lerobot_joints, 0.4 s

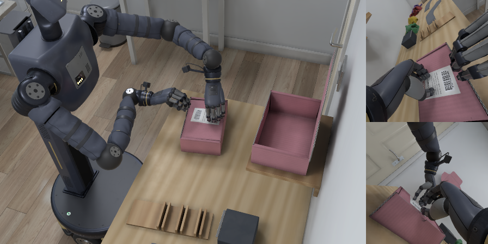R joints 50 6 -97 106 -44 -96 78, 486 100 112, 83 -2 -55, 54 21 81, 16, tips 15 32 124, 21 62 125, 4 62 125, -13 63 121, -28 65 109. L joints 64 33 -61 82 85 -67 -32, 591 97 95, 1 0 -100, -32 95 -1, 31, tips 15 -23 124, 21 -70 126, 4 -69 125, -13 -70 122, -27 -72 109. Torso joints 661. Base. Camera 931 -977 1313, -26 62 -74, 94 33 -6
{"right_j1.pos": 49.8, "right_j2.pos": 5.9, "right_j3.pos": -97.4, "right_j4.pos": 105.6, "right_j5.pos": -44.0, "right_j6.pos": -95.6, "right_j7.pos": 78.1, "right_grip.pos": 16, "right_thumb_x.pos": 15.0, "right_thumb_y.pos": 31.6, "right_thumb_z.pos": 124.3, "right_index_x.pos": 21.1, "right_index_y.pos": 62.3, "right_index_z.pos": 125.0, "right_middle_x.pos": 3.7, "right_middle_y.pos": 62.1, "right_middle_z.pos": 124.9, "right_ring_x.pos": -12.7, "right_ring_y.pos": 63.1, "right_ring_z.pos": 121.3, "right_little_x.pos": -27.8, "right_little_y.pos": 64.7, "right_little_z.pos": 109.0, "left_j1.pos": 63.6, "left_j2.pos": 33.3, "left_j3.pos": -60.9, "left_j4.pos": 82.4, "left_j5.pos": 85.1, "left_j6.pos": -67.3, "left_j7.pos": -32.5, "left_grip.pos": 32, "left_thumb_x.pos": 15.4, "left_thumb_y.pos": -23.5, "left_thumb_z.pos": 124.5, "left_index_x.pos": 20.7, "left_index_y.pos": -69.5, "left_index_z.pos": 125.5, "left_middle_x.pos": 4.1, "left_middle_y.pos": -69.0, "left_middle_z.pos": 125.3, "left_ring_x.pos": -12.6, "left_ring_y.pos": -70.1, "left_ring_z.pos": 121.8, "left_little_x.pos": -27.2, "left_little_y.pos": -72.3, "left_little_z.pos": 109.2, "t1.pos": 661.1, "forward.pos": 0.0, "left.pos": 0.0, "turn_left.pos": 0.0}

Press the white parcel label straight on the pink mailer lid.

{"right_j1.pos": 50.7, "right_j2.pos": 13.2, "right_j3.pos": -96.9, "right_j4.pos": 115.4, "right_j5.pos": -44.2, "right_j6.pos": -97.0, "right_j7.pos": 75.9, "right_grip.pos": 17, "right_thumb_x.pos": 15.2, "right_thumb_y.pos": 31.6, "right_thumb_z.pos": 124.3, "right_index_x.pos": 21.1, "right_index_y.pos": 62.3, "right_index_z.pos": 125.0, "right_middle_x.pos": 3.7, "right_middle_y.pos": 62.2, "right_middle_z.pos": 124.9, "right_ring_x.pos": -12.6, "right_ring_y.pos": 63.1, "right_ring_z.pos": 121.4, "right_little_x.pos": -27.8, "right_little_y.pos": 64.8, "right_little_z.pos": 108.9, "left_j1.pos": 63.0, "left_j2.pos": 35.9, "left_j3.pos": -60.6, "left_j4.pos": 88.2, "left_j5.pos": 84.7, "left_j6.pos": -68.1, "left_j7.pos": -28.9, "left_grip.pos": 29, "left_thumb_x.pos": 13.1, "left_thumb_y.pos": -26.9, "left_thumb_z.pos": 124.0, "left_index_x.pos": 20.5, "left_index_y.pos": -70.7, "left_index_z.pos": 125.7, "left_middle_x.pos": 4.6, "left_middle_y.pos": -69.9, "left_middle_z.pos": 126.4, "left_ring_x.pos": -12.6, "left_ring_y.pos": -70.7, "left_ring_z.pos": 121.1, "left_little_x.pos": -27.2, "left_little_y.pos": -72.1, "left_little_z.pos": 109.2, "t1.pos": 661.2, "forward.pos": 0.0, "left.pos": 0.0, "turn_left.pos": 0.0}
